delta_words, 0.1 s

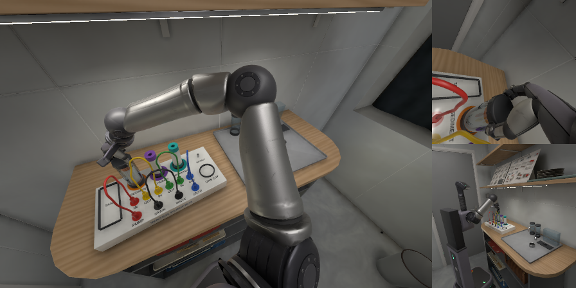R -313 380 298, 1 100 -1, -93 1 36, 53, tips 12 7 104, 21 71 105, 5 73 105, -9 36 47. Base. Head -43 45. Camera 1411, 0 70 71, 100 0 0

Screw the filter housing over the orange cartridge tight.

R right 2 down 1 away 2 cw 35 close 14t502502500i499498500m500498500r500500501 B500500500
